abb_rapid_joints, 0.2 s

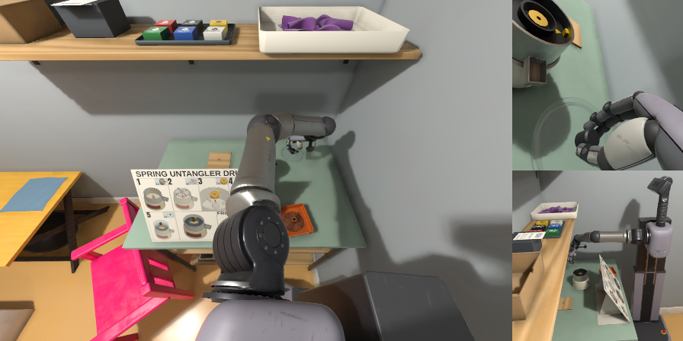R joints 129 85 -104 66 -69 86 60, -76 -657 127, 0 -1 -100, 81 -59 0, 14, tips 12 25 104, 20 51 105, 5 52 105, -8 35 48. Torso joints 827. Base. Head -86 52. Camera 54 -79 694, 5 -62 -78, -100 -7 0
MoveAbsJ [129.1,85.3,-104.5,65.7,-69.4,85.8,59.6], vmax, fine, tool0;
g_MoveTo 14.0;
Set_thumb [12.4,25.4,104.1];
Set_index [20.1,51.4,105.3];
Set_middle [5.2,52.5,104.7];
Set_ring [-8.3,35.3,47.7];
Set_torso [827.4];
Set_base [0.0,0.0,0.0];
Set_head [-85.8,51.6];

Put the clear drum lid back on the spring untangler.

MoveAbsJ [133.9,74.6,-109.2,76.5,-75.0,90.4,54.6], vmax, fine, tool0;
g_MoveTo 0.1;
Set_thumb [14.6,45.2,97.0];
Set_index [18.1,41.9,101.3];
Set_middle [4.8,42.9,100.7];
Set_ring [-8.3,34.9,48.0];
Set_torso [826.2];
